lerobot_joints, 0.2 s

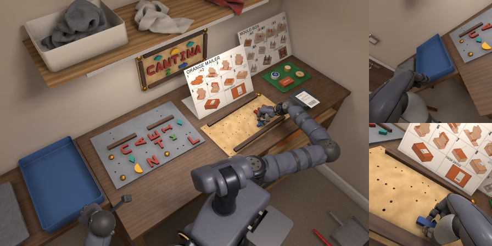R joints 85 127 -94 96 115 -50 -25, 252 -653 29, 3 16 -99, 97 -22 -1, 2, tips 16 34 124, 17 58 125, 6 45 63, -10 43 56, -22 42 51. L joints 116 82 -68 134 97 -99 53, 360 300 253, 0 0 -100, -100 0 0, 96, tips 15 12 123, 21 -106 124, 4 -106 125, -13 -107 122, -28 -104 102. Torso joints 571. Base. Camera -139 368 1246, 45 -46 -76, -74 -67 -3
{"right_j1.pos": 85.0, "right_j2.pos": 126.9, "right_j3.pos": -94.4, "right_j4.pos": 96.4, "right_j5.pos": 115.4, "right_j6.pos": -50.2, "right_j7.pos": -24.8, "right_grip.pos": 2, "right_thumb_x.pos": 15.8, "right_thumb_y.pos": 34.4, "right_thumb_z.pos": 124.0, "right_index_x.pos": 16.6, "right_index_y.pos": 58.2, "right_index_z.pos": 125.4, "right_middle_x.pos": 6.3, "right_middle_y.pos": 44.6, "right_middle_z.pos": 63.1, "right_ring_x.pos": -10.4, "right_ring_y.pos": 43.1, "right_ring_z.pos": 55.8, "right_little_x.pos": -22.0, "right_little_y.pos": 41.9, "right_little_z.pos": 51.2, "left_j1.pos": 116.0, "left_j2.pos": 81.5, "left_j3.pos": -68.2, "left_j4.pos": 134.4, "left_j5.pos": 96.7, "left_j6.pos": -98.9, "left_j7.pos": 53.1, "left_grip.pos": 100, "left_thumb_x.pos": 15.1, "left_thumb_y.pos": 12.0, "left_thumb_z.pos": 123.1, "left_index_x.pos": 21.1, "left_index_y.pos": -105.7, "left_index_z.pos": 124.2, "left_middle_x.pos": 4.0, "left_middle_y.pos": -106.2, "left_middle_z.pos": 125.3, "left_ring_x.pos": -12.5, "left_ring_y.pos": -106.9, "left_ring_z.pos": 121.5, "left_little_x.pos": -28.1, "left_little_y.pos": -104.4, "left_little_z.pos": 102.2, "t1.pos": 571.3, "forward.pos": 0.0, "left.pos": 0.0, "turn_left.pos": 0.0}

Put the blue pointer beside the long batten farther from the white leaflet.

{"right_j1.pos": 84.9, "right_j2.pos": 127.0, "right_j3.pos": -94.0, "right_j4.pos": 96.4, "right_j5.pos": 115.4, "right_j6.pos": -50.5, "right_j7.pos": -24.7, "right_grip.pos": 3, "right_thumb_x.pos": 15.8, "right_thumb_y.pos": 32.4, "right_thumb_z.pos": 124.0, "right_index_x.pos": 16.6, "right_index_y.pos": 59.2, "right_index_z.pos": 125.4, "right_middle_x.pos": 6.3, "right_middle_y.pos": 44.6, "right_middle_z.pos": 63.0, "right_ring_x.pos": -10.6, "right_ring_y.pos": 43.4, "right_ring_z.pos": 55.6, "right_little_x.pos": -21.7, "right_little_y.pos": 41.9, "right_little_z.pos": 51.3, "left_j1.pos": 116.0, "left_j2.pos": 81.5, "left_j3.pos": -68.2, "left_j4.pos": 134.4, "left_j5.pos": 96.7, "left_j6.pos": -98.8, "left_j7.pos": 53.1, "left_grip.pos": 100, "left_thumb_x.pos": 15.1, "left_thumb_y.pos": 12.0, "left_thumb_z.pos": 123.1, "left_index_x.pos": 21.1, "left_index_y.pos": -105.7, "left_index_z.pos": 124.2, "left_middle_x.pos": 4.0, "left_middle_y.pos": -106.2, "left_middle_z.pos": 125.3, "left_ring_x.pos": -12.5, "left_ring_y.pos": -106.9, "left_ring_z.pos": 121.6, "left_little_x.pos": -28.1, "left_little_y.pos": -104.4, "left_little_z.pos": 102.2, "t1.pos": 571.3, "forward.pos": 0.0, "left.pos": 0.0, "turn_left.pos": 0.0}
